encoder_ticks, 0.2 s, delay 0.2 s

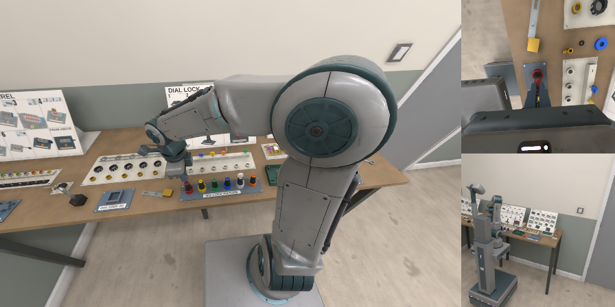R joints 7 8 56 117 -10 58 -37, 342 270 101, 3 0 -100, 100 1 3, 4. Torso joints 400. Base. Head -7 46. Camera 3 141 562, 69 -8 -72, -11 -99 0
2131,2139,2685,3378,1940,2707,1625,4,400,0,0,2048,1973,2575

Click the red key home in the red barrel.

2142,2162,2705,3395,1912,2684,1652,0,400,0,0,2048,1974,2575
